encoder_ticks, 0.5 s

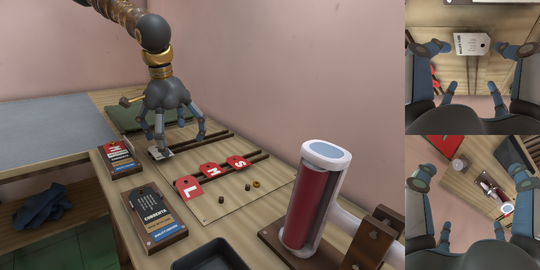R joints 67 90 -81 104 92 -98 -53, 645 -424 317, 0 0 -100, 0 100 0, 195, tips 0 -110 179, 109 0 179, 0 109 179, -109 0 179. L joints 51 80 -115 127 57 -76 44, 532 170 51, 16 1 -99, -75 65 -11, 133, tips 0 76 179, 76 0 179, 0 -76 179, -76 0 179. Torso joints 360. Camera 304 -397 365, 44 77 -45, 87 -48 3
2813,3073,1123,3236,3097,929,1449,195,0,-110,179,109,0,179,0,109,179,-109,0,179,2624,2964,742,3497,2700,1182,2543,133,0,76,179,76,0,179,0,-76,179,-76,0,179,360

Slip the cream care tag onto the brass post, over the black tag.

2813,3073,1123,3237,3097,929,1449,195,0,-110,179,109,0,179,0,109,179,-109,0,179,2621,2947,723,3478,2679,1193,2533,133,0,77,179,76,0,179,0,-76,179,-77,0,179,360
